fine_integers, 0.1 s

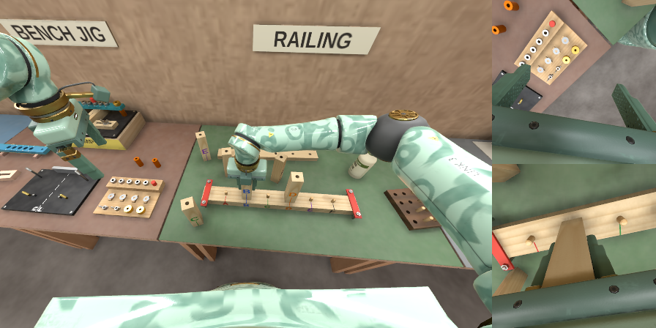R 423 -12 921, 1 0 -100, -10 -99 0, 35. L 404 351 1106, -1 0 -100, -92 -40 1, 110. Base. Head -1 52. Camera 123 -2 1417, 62 -1 -78, -2 -100 0
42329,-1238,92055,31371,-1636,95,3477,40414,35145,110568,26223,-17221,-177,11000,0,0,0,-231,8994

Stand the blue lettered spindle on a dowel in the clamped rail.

42287,-1222,92008,31366,-1634,-50,5278,40605,35206,110523,26212,-17212,-195,11000,-1,7,1,-231,8994
